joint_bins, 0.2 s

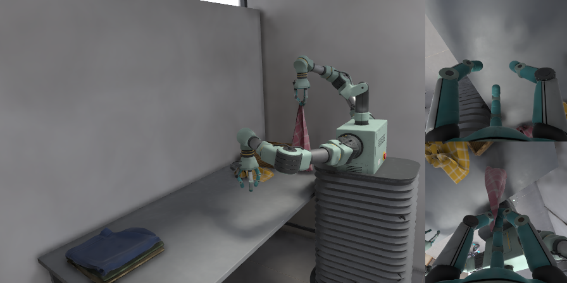R joints 146 31 -106 80 -103 146 -31, 408 -196 1231, 0 0 -100, -92 -40 0, 0, tips 0 -5 147, 8 5 149, 0 5 145. L joints 117 77 -106 107 -123 121 0, 400 453 929, 0 0 -100, 98 20 0, 55, tips 0 35 147, 31 -18 146, -31 -18 146. Torso joints 254. Base. Camera -355 1604 1492, 62 -75 -24, -78 -62 -8

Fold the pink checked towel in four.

133 116 122 112 128 137 126 100 128 128 128 128 128 128 128 128 128 128 128 128 128 128 128 128 99 128 128 128 128 128 128 128 128 128 128 128 128 128
